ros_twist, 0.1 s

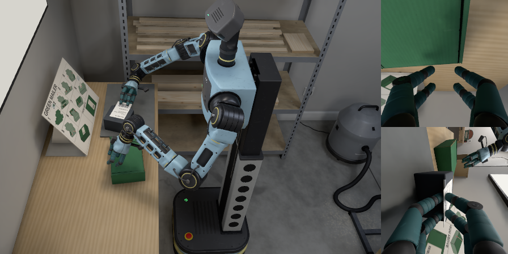R 477 -286 87, 29 92 -26, 8 25 97, 0, tips 19 -7 132, 19 8 132, -19 8 132, -19 -7 131. L 499 110 126, 42 0 -91, 0 100 0, 35, tips 18 26 131, 19 -25 131, -19 -25 131, -19 25 131. Base. Camera 320 1122 1324, -10 -70 -70, -100 7 6

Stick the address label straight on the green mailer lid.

right_twist: {linear: {x: 0.000, y: 0.000, z: 0.000}, angular: {x: 0.00, y: 0.00, z: 0.00}}
right_gripper: {position: 0.001}
right_thumb: {thumb_x: 0.000, thumb_y: 0.018, thumb_z: -0.019}
right_index: {index_x: 0.000, index_y: -0.040, index_z: -0.021}
right_middle: {middle_x: 0.000, middle_y: -0.037, middle_z: -0.017}
right_ring: {ring_x: 0.000, ring_y: 0.039, ring_z: -0.018}
left_twist: {linear: {x: 0.000, y: 0.000, z: 0.000}, angular: {x: 0.00, y: 0.00, z: 0.00}}
left_gripper: {position: 0.035}
left_thumb: {thumb_x: 0.000, thumb_y: 0.000, thumb_z: 0.000}
left_index: {index_x: 0.000, index_y: 0.000, index_z: 0.000}
left_middle: {middle_x: 0.000, middle_y: 0.000, middle_z: 0.000}
left_ring: {ring_x: 0.000, ring_y: 0.000, ring_z: 0.000}
cmd_vel: {linear: {x: 0.000, y: 0.000}, angular: {z: 0.00}}
